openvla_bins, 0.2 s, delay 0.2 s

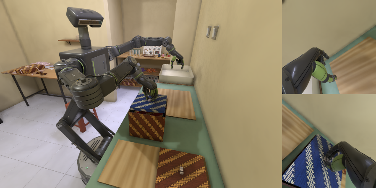R 52 25 723, 3 91 41, 97 7 -23, 9, tips 15 34 124, 23 58 125, 6 58 125, -10 40 59, -20 38 54. L 302 -223 1057, 0 88 47, -97 -11 22, 43, tips 15 -7 125, 15 -86 126, 6 -44 75, -10 -40 66, -21 -39 60. Base. Camera 581, 0 -88 -47

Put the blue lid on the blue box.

128 131 131 128 128 129 0 128 128 128 128 128 128 128 128 128 128 128 128 128 128 128 128 128 128 128 128 128 113 128 128 128 128 128 128 128 128 128 128 128 128 128 128 128 128 128 128
